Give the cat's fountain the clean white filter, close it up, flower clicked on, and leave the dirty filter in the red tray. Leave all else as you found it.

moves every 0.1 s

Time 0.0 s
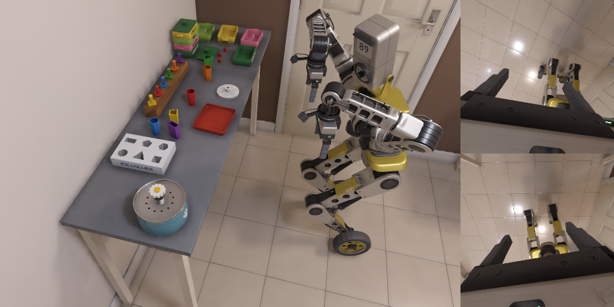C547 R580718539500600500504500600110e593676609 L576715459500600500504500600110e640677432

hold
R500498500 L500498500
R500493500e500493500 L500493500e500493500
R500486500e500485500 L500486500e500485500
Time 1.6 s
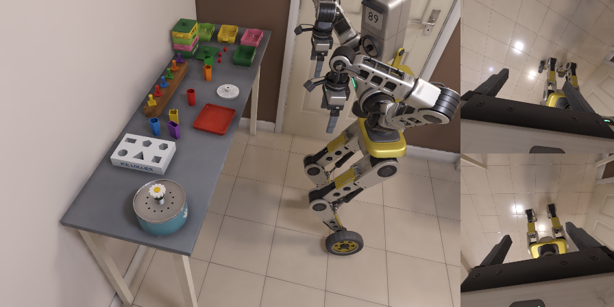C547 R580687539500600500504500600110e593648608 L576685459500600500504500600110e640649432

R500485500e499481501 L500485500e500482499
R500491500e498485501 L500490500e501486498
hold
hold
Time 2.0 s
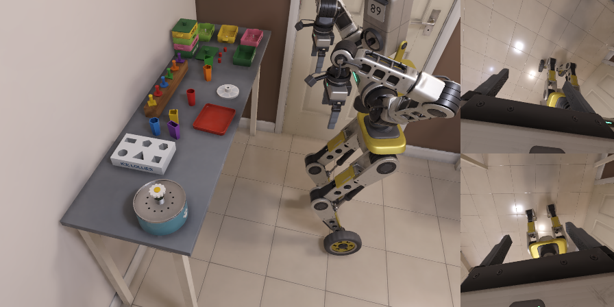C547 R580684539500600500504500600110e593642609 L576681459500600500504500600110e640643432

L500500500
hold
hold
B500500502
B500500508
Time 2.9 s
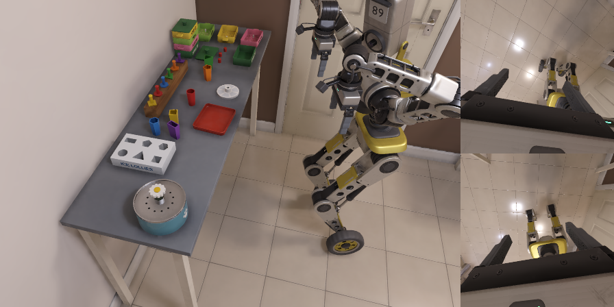C547 R580684532500600500494500600110e587642604 L584681453500600500494500600110e649644431

B500500555
B500500562
B500500567
B500500572
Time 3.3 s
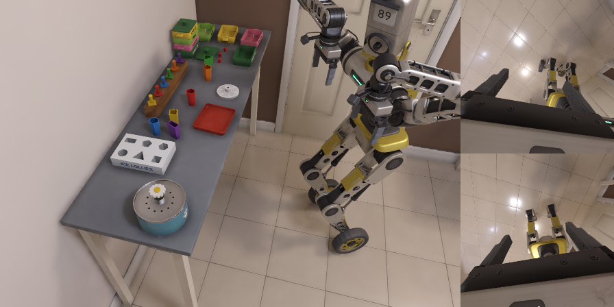C547 R583684518500600500475500597110e576642591 L602681441500600500475500597110e669644433

B500500575
B500500577
B500500578
B500500577
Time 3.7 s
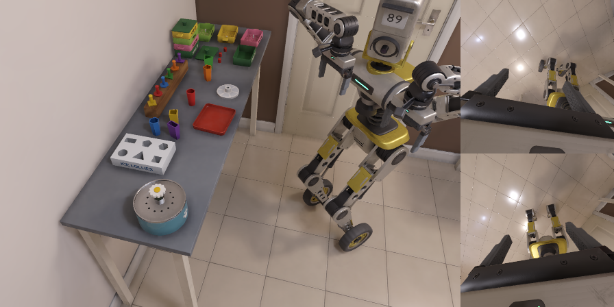C547 R589684503500600500452500588110e565642572 L627681432500600500452500588110e693644440

B500500575
B500500572
B500500567
B500500561
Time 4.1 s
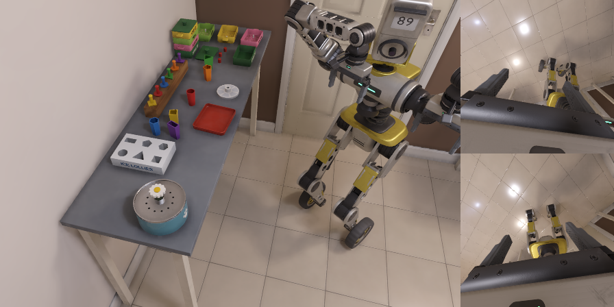C547 R598684490500600500434500576110e560642552 L650681430500600500434500575110e714644452

B500500554
B500500546
B500500536
B500500527
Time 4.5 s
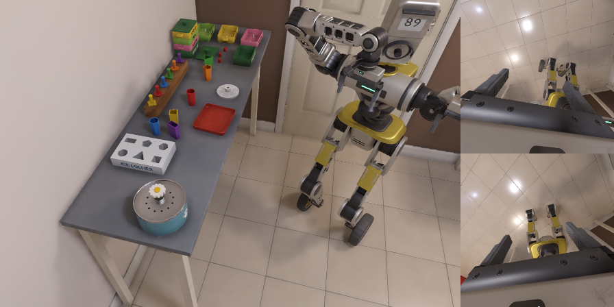C547 R605684484500600500425500566110e559642539 L664681431500600500425500566110e726644463

L499500500 B500500517
R499500501 B500500507
B504500501
B512500500
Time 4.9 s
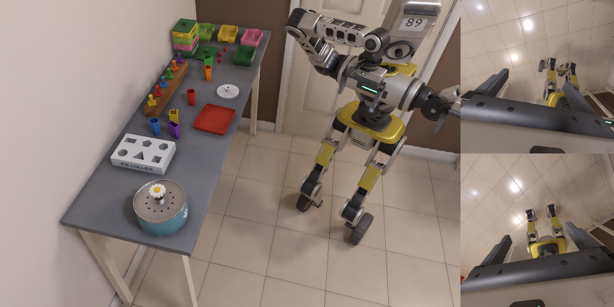C547 R605684483500600500424500565110e558642536 L666681431500600500424500564110e727644464

L499500499 B522500500
B532500500
B541500500
B548500501
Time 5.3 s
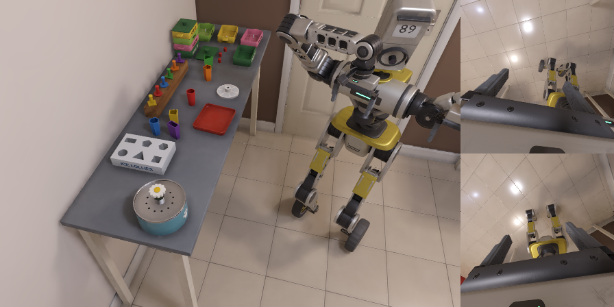C547 R595684471500600500424500565110e550642526 L656681419500600500424500564110e719644454

B553500501
R500500499 B558500500
B563500500
B566500500
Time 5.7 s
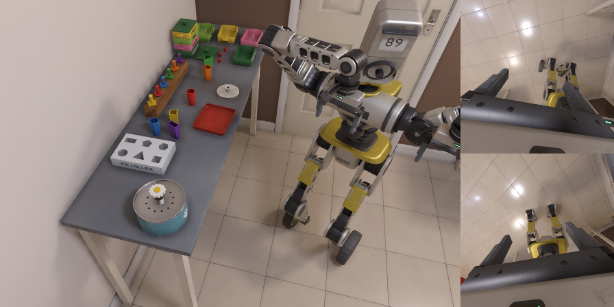C547 R578684450500600500424500564110e533642506 L639681398500600500423500564110e702644435

B567500500
B567500501
L500500500 B565500501
B562500500
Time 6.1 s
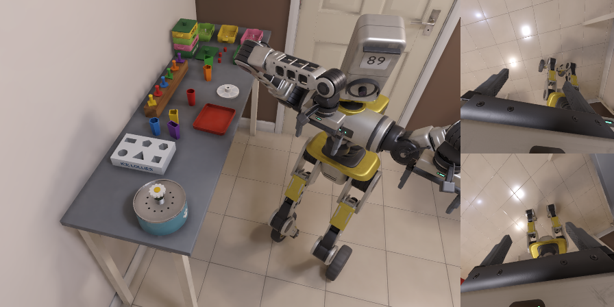C547 R559684427500600500423500564110e514642483 L620681375500600500423500564110e683644412

B558500500
B553500500
B547500500
B540500500
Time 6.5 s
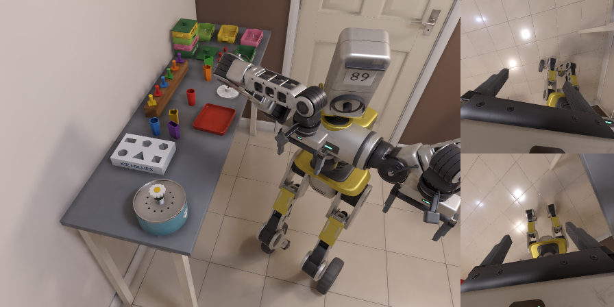C547 R544684410500600500423500564110e499642464 L605681358500600500423500564110e668644394

B531500501
B522500501
B513500500
B505500498
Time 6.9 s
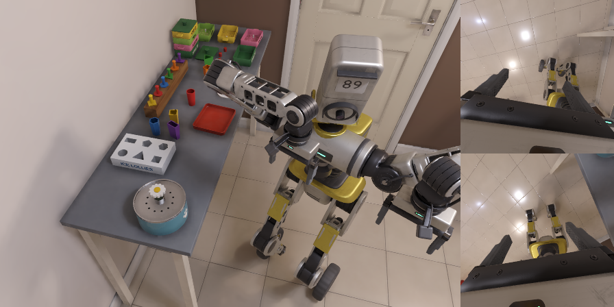C547 R539684403500600500423500564110e492642456 L599681351500600500423500564110e661644385

B502500489
B504500475
B508500460
L498500499 B511500447
